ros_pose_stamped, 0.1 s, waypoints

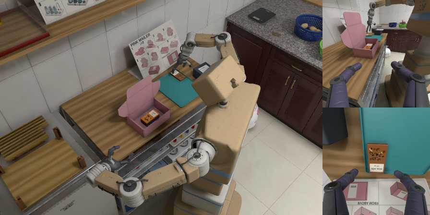R 453 -564 75, 28 -12 -95, 39 92 0, 86, tips 0 -52 146, 0 51 147. L 420 244 167, -10 -95 -31, -99 10 0, 70, tips 0 44 146, 0 -43 147. Base. Camera -118 958 1484, 28 -60 -75, -91 -42 0
right_pose: {position: {x: 0.4528, y: -0.5643, z: 0.0748}, orientation: {x: 0.196, y: 0.969, z: -0.030, w: 0.150}}
right_gripper: {position: 0.0864}
right_thumb: {thumb_x: 0.0000, thumb_y: -0.0518, thumb_z: 0.1462}
right_index: {index_x: 0.0000, index_y: 0.0512, index_z: 0.1469}
left_pose: {position: {x: 0.4204, y: 0.2438, z: 0.1674}, orientation: {x: 0.542, y: -0.600, z: 0.394, w: 0.438}}
left_gripper: {position: 0.0703}
left_thumb: {thumb_x: 0.0000, thumb_y: 0.0439, thumb_z: 0.1465}
left_index: {index_x: 0.0000, index_y: -0.0430, index_z: 0.1467}
base: {forward: 0.0000, left: 0.0000, turn_left: 0.000}

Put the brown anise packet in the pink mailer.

right_pose: {position: {x: 0.4547, y: -0.5632, z: 0.0745}, orientation: {x: 0.191, y: 0.969, z: -0.032, w: 0.154}}
right_gripper: {position: 0.0868}
right_thumb: {thumb_x: 0.0000, thumb_y: -0.0528, thumb_z: 0.1461}
right_index: {index_x: 0.0000, index_y: 0.0511, index_z: 0.1469}
left_pose: {position: {x: 0.4205, y: 0.2436, z: 0.1672}, orientation: {x: 0.542, y: -0.599, z: 0.394, w: 0.438}}
left_gripper: {position: 0.0710}
left_thumb: {thumb_x: 0.0000, thumb_y: 0.0423, thumb_z: 0.1464}
left_index: {index_x: 0.0000, index_y: -0.0427, index_z: 0.1467}
